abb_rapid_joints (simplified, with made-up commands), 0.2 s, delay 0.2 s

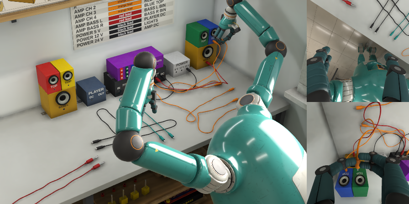R joints 93 121 -38 73 102 -111 -76, 382 -634 215, 17 -8 -98, 46 89 0, 4, tips 0 -11 129, 12 9 130, -12 10 131. L joints 157 74 -73 105 -47 113 -14, 372 166 258, 0 0 -100, 0 -100 0, 126, tips 0 75 145, 12 -74 147, -12 -74 147. Torso joints 325. Base. Camera -267 1326 1231, 38 -73 -56, -88 -47 2
T_ROB_R: MoveAbsJ [93.5,121.1,-37.7,72.8,101.6,-110.5,-75.7], v10, fine, tool0;
T_ROB_R: g_MoveTo 3.5;
T_ROB_R: Set_thumb [0.0,-11.5,129.4];
T_ROB_R: Set_index [11.5,8.6,129.8];
T_ROB_R: Set_middle [-11.5,9.8,131.1];
T_ROB_L: MoveAbsJ [156.8,74.3,-73.0,105.2,-46.6,112.8,-14.0], v10, fine, tool0;
T_ROB_L: g_MoveTo 126.1;
T_ROB_L: Set_thumb [0.0,75.1,145.4];
T_ROB_L: Set_index [11.5,-74.0,146.6];
T_ROB_L: Set_middle [-11.5,-74.0,146.6];
Set_torso [324.9];
Set_base [0.0,0.0,0.0];

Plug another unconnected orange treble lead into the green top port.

T_ROB_R: MoveAbsJ [93.5,121.0,-37.5,73.0,101.6,-110.6,-75.5], v20, fine, tool0;
T_ROB_R: g_MoveTo 0.0;
T_ROB_R: Set_thumb [0.0,1.5,120.7];
T_ROB_R: Set_index [11.5,-1.0,124.3];
T_ROB_R: Set_middle [-11.5,-3.1,124.5];
T_ROB_L: MoveAbsJ [156.7,74.5,-73.0,105.3,-46.6,112.8,-14.2], v10, fine, tool0;
Set_base [-7.5,-19.0,1.6];
